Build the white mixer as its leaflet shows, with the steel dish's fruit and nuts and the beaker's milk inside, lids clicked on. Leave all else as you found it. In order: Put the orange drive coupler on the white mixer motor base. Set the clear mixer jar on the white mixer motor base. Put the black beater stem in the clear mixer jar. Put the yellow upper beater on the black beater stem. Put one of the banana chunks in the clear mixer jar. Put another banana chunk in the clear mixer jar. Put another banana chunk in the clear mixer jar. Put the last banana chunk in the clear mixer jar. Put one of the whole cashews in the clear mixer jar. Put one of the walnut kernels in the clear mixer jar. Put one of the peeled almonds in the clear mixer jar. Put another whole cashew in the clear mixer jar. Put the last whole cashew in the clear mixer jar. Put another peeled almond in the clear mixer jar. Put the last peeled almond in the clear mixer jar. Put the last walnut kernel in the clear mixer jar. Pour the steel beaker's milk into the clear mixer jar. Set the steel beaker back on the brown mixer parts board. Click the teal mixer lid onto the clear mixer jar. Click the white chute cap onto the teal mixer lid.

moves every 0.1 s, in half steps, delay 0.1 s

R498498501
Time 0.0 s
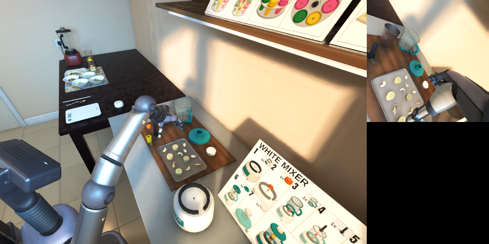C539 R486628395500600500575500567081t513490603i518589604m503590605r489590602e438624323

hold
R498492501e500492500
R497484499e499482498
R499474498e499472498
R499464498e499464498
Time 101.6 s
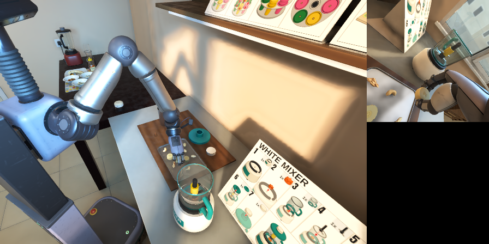C539 R497650377500600500515500401022t512519604i520552606m505554605r492535548e452543394

R540368471500528500500e470452427
R551374462500528502500r500501499e485468437
R562384453500530502500
R569394439498530500500
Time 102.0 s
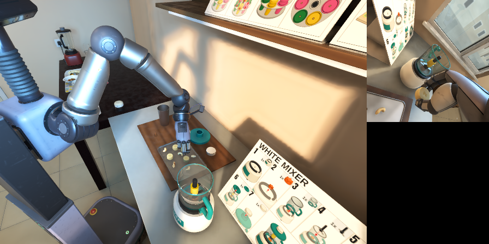C539 R505629372499600501499501400021t512519604i520552605m505553605r492536547e448536382

R568406425498530500500
R558424408498528500500
R543442393500526500500
R522468379500524500500e518508451
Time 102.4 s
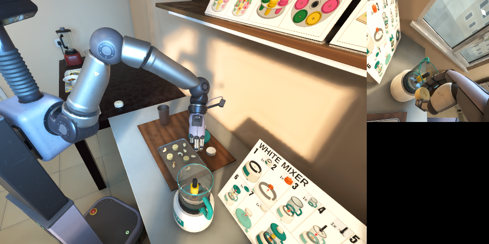C539 R515616360499600500484500401021t512519604i520552605m505553605r492536547e451536376

R505488370498522500500e514508451
R494512379498520500500e516510457
R490530397498516498500e520514474
R492554431e528520496
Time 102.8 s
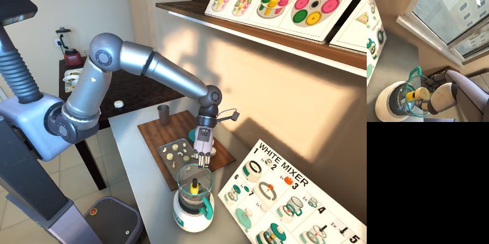C539 R516615339499600501472500404021t512519604i520552605m505553605r492536547e454538368

R493572461e533526509
R495572486e533528509
R496564496e530524504
R498540500e520518502
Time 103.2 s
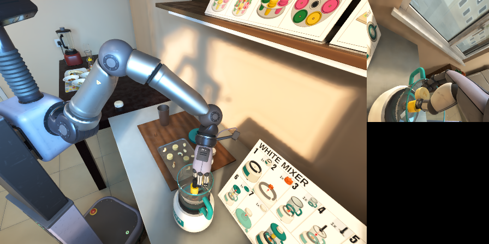C539 R515626332500600500469500405021t512519604i520552605m505553605r492536547e458541367

R498522502i499493498e512510501
R498508502500500500500
hold
hold
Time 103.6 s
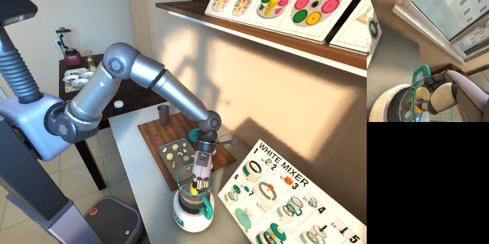C539 R515630332500600500469500405021t512519604i520552606m505553605r492536547e461543368

hold
R498496500t501512498i499495499m500496499r500500501
R498492500t501504500i500503500m500503500r500499504
R498474502t500495500i500511500m500510500r500498506
R498452502t500493500i500513500m500512500r500499505
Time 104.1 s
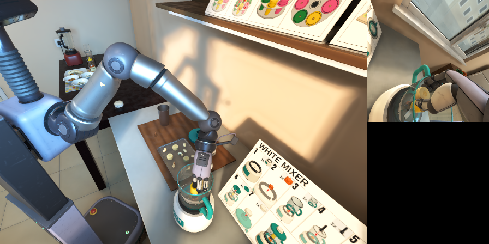C539 R515629332500600500469500405025t512519605i520557606m505558606r492535550e460543367

R498434506t500492500i499511500m500510500r500499505
R499428514i500505500m500505500
R503440536500498500500t500498500e481484516
R509460565500496500500r500500501e490492529
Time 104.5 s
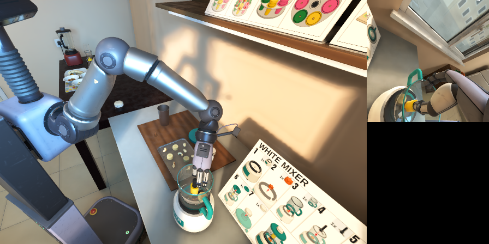C539 R516619334500600500469500405043t512512605i520567606m505567606r492534555e456539368

R512484595500494500500e498502544
R516502620500492500500e506510551
R513518632500490500500e509516557
R507532633500488500500e511520559
